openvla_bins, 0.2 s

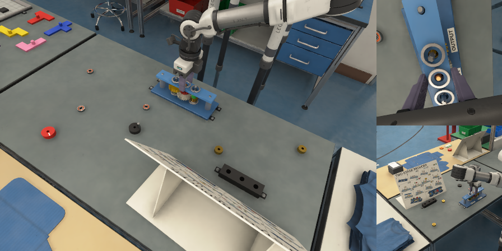R -9 -149 857, -9 61 79, 51 -65 56, 42. Base. Camera 662, 9 -61 -79

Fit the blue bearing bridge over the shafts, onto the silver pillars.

127 129 129 128 128 128 74 128 128 128
